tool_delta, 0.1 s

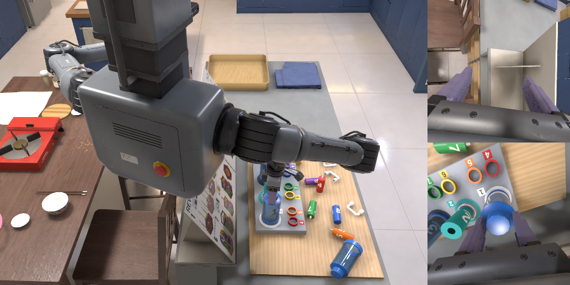R 196 1117 991, 0 100 -1, -21 -1 -98, 50. L -190 916 1467, 42 83 38, 91 -36 -21, 94. Base. Camera 1304, -2 65 76, 100 2 0

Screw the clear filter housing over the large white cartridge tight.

R499500500500500448500 L500500500 B500500500
